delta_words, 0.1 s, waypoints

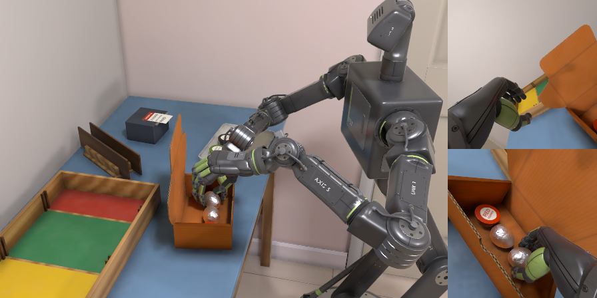R -44 956 1277, 0 100 0, -94 0 -33, 47, tips 15 13 125, 21 73 126, 4 77 126, -12 74 122, -28 72 109. L -41 706 1003, -48 87 10, 86 49 -17, 32, tips 15 -23 124, 21 -71 125, 4 -71 125, -12 -71 122, -27 -73 109. Base. Camera 996, 0 52 86, 100 1 0

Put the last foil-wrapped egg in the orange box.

R up 17 away 1 open 11t499494500i500509500m500508500r500509500l500510500 L left 11 up 12 away 31 cw 2 tipright 1 open 1t500500500i500499500m500499500r500500500l500500500 B500500500
